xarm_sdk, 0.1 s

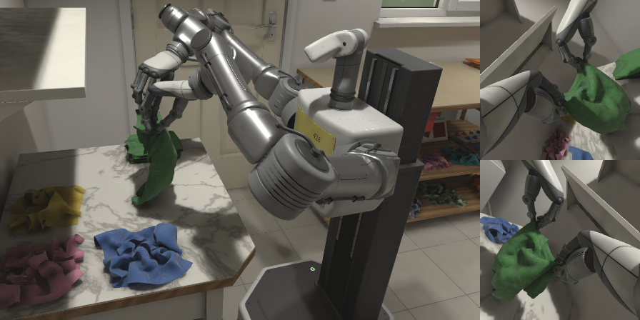R 543 -147 1040, 39 6 -92, 70 63 34, 0, tips 18 48 132, 25 63 135, 6 61 134, -11 58 132. L 542 -2 1041, 39 -6 -92, -69 64 -33, 0, tips 18 -47 133, 26 -62 136, 6 -60 135, -11 -55 131. Base. Camera 657 901 1457, -30 -82 -49, -95 31 5
right.set_servo_cartesian([542.9, -146.6, 1039.9, 159.9, 11.7, 127.7])
right.set_gripper_position(0)
right.move_thumb(18.3, 47.7, 131.9)
right.move_index(24.9, 63.0, 135.2)
right.move_middle(6.3, 61.4, 134.3)
right.move_ring(-10.9, 57.6, 131.5)
left.set_servo_cartesian([541.7, -1.8, 1041.1, -160.1, 12.1, -128.5])
left.set_gripper_position(0)
left.move_thumb(18.0, -46.6, 132.8)
left.move_index(25.9, -62.0, 135.9)
left.move_middle(6.1, -60.1, 134.9)
left.move_ring(-11.3, -55.2, 131.4)
base.move(0.0, 0.0, 0.0)

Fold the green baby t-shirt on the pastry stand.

right.set_servo_cartesian([550.6, -147.4, 1060.1, 159.2, 12.4, 127.0])
right.move_thumb(19.2, 62.6, 124.9)
right.move_index(22.8, 50.1, 130.3)
right.move_middle(6.2, 57.1, 132.4)
right.move_ring(-10.9, 57.5, 131.5)
left.set_servo_cartesian([549.4, -2.5, 1060.4, -159.2, 12.7, -128.3])
left.move_thumb(20.0, -64.5, 124.9)
left.move_index(23.1, -48.0, 130.6)
left.move_middle(6.5, -54.4, 132.5)
left.move_ring(-11.3, -55.1, 131.4)
base.move(-0.1, 0.0, 0.0)
